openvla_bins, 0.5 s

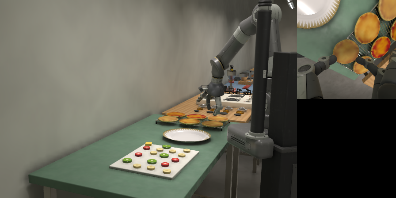R 359 66 1964, -7 92 40, -26 -40 88, 55, tips 0 -40 167, 30 124 157, 0 38 169, -30 124 157. Base. Camera 510, 1 -99 -17

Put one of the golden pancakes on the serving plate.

126 145 125 138 196 142 100 128 128 128 128 128 128 128 128 128 128 128 128 128 128 128
